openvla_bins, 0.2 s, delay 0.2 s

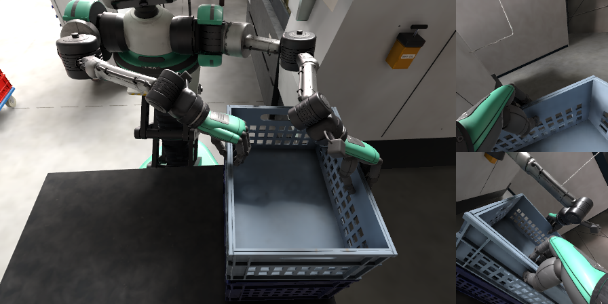R 16 5 630, 16 73 66, 99 -12 -11, 6, tips 16 28 124, 21 49 123, 2 49 124, -13 50 122, -28 51 109. L 288 82 589, 14 84 52, -99 12 8, 5, tips 15 -36 124, 21 -57 126, 5 -54 125, -13 -54 123, -28 -68 109. Camera 1553, 3 -64 -77

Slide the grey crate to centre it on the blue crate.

127 128 128 128 128 128 110 127 120 128 128 139 129 129 137 128 128 138 128 128 138 128 129 128 128 128 128 128 108 128 137 128 128 118 127 127 119 128 128 121 127 128 119 128
